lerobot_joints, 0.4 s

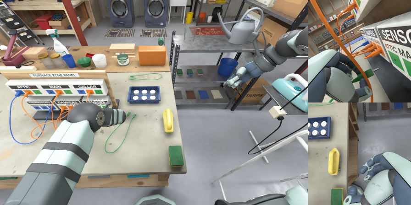R joints 167 43 4 92 34 -60 14, 461 -333 350, -19 80 -57, 59 -37 -72, 20, tips 14 17 91, 14 62 92, 5 37 62, -8 34 55. L joints 95 -12 7 66 69 1 85, 608 307 68, 46 36 -81, -2 -91 -42, 3, tips 15 -27 90, 15 -48 91, 5 -38 53, -8 -36 47. Torso joints 826. Base. Head -8 49. Camera 133 -14 677, 65 -10 -75, -15 -99 0
{"right_j1.pos": 166.9, "right_j2.pos": 43.2, "right_j3.pos": 3.8, "right_j4.pos": 92.0, "right_j5.pos": 34.3, "right_j6.pos": -60.1, "right_j7.pos": 13.5, "right_grip.pos": 24, "right_thumb_x.pos": 13.6, "right_thumb_y.pos": 17.1, "right_thumb_z.pos": 90.5, "right_index_x.pos": 13.5, "right_index_y.pos": 62.2, "right_index_z.pos": 91.8, "right_middle_x.pos": 5.2, "right_middle_y.pos": 36.7, "right_middle_z.pos": 62.2, "right_ring_x.pos": -8.5, "right_ring_y.pos": 33.6, "right_ring_z.pos": 55.5, "left_j1.pos": 95.1, "left_j2.pos": -12.3, "left_j3.pos": 7.0, "left_j4.pos": 66.3, "left_j5.pos": 69.2, "left_j6.pos": 1.1, "left_j7.pos": 85.1, "left_grip.pos": 4, "left_thumb_x.pos": 14.6, "left_thumb_y.pos": -27.3, "left_thumb_z.pos": 89.9, "left_index_x.pos": 15.3, "left_index_y.pos": -48.2, "left_index_z.pos": 91.4, "left_middle_x.pos": 5.3, "left_middle_y.pos": -37.6, "left_middle_z.pos": 53.1, "left_ring_x.pos": -8.5, "left_ring_y.pos": -36.2, "left_ring_z.pos": 47.3, "t1.pos": 826.2, "forward.pos": 0.0, "left.pos": 0.0, "turn_left.pos": 0.0, "pan.pos": -8.4, "tilt.pos": 48.7}

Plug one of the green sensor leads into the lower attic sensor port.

{"right_j1.pos": 166.9, "right_j2.pos": 43.2, "right_j3.pos": 3.8, "right_j4.pos": 92.0, "right_j5.pos": 34.3, "right_j6.pos": -60.1, "right_j7.pos": 13.5, "right_grip.pos": 25, "right_thumb_x.pos": 13.5, "right_thumb_y.pos": 17.0, "right_thumb_z.pos": 90.5, "right_index_x.pos": 13.2, "right_index_y.pos": 62.2, "right_index_z.pos": 91.7, "right_middle_x.pos": 5.2, "right_middle_y.pos": 36.7, "right_middle_z.pos": 62.3, "right_ring_x.pos": -8.5, "right_ring_y.pos": 33.5, "right_ring_z.pos": 56.2, "left_j1.pos": 93.7, "left_j2.pos": -12.7, "left_j3.pos": 5.9, "left_j4.pos": 61.9, "left_j5.pos": 68.6, "left_j6.pos": -0.8, "left_j7.pos": 81.9, "left_grip.pos": 0, "left_thumb_x.pos": 15.3, "left_thumb_y.pos": -31.7, "left_thumb_z.pos": 88.5, "left_index_x.pos": 16.2, "left_index_y.pos": -43.5, "left_index_z.pos": 88.9, "left_middle_x.pos": 5.3, "left_middle_y.pos": -37.7, "left_middle_z.pos": 53.0, "left_ring_x.pos": -8.4, "left_ring_y.pos": -36.3, "left_ring_z.pos": 47.3, "t1.pos": 826.2, "forward.pos": 0.0, "left.pos": 0.2, "turn_left.pos": 0.0, "pan.pos": -8.4, "tilt.pos": 48.7}
